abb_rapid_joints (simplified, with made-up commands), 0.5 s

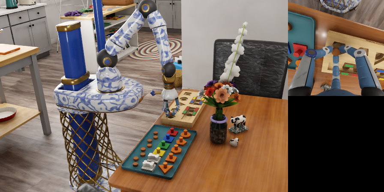R joints -31 37 -24 132 48 20 -109, 389 54 794, 0 0 -100, 28 96 0, 20, tips 0 -18 146, 16 9 146, -16 9 146. Torso joints 533. Base. Camera 943 -1432 1604, -39 83 -41, 91 40 -6
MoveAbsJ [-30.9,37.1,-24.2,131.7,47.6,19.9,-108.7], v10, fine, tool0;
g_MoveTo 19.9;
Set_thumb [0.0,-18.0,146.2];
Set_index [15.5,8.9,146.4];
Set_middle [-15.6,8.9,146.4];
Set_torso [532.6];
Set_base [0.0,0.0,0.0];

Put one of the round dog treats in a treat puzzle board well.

MoveAbsJ [-31.5,37.5,-24.0,131.4,48.1,19.9,-107.3], v20, fine, tool0;
g_MoveTo 5.1;
Set_thumb [0.0,-15.6,145.3];
Set_index [13.1,7.4,145.6];
Set_middle [-13.2,7.4,145.6];
Set_base [0.0,-0.1,0.0];
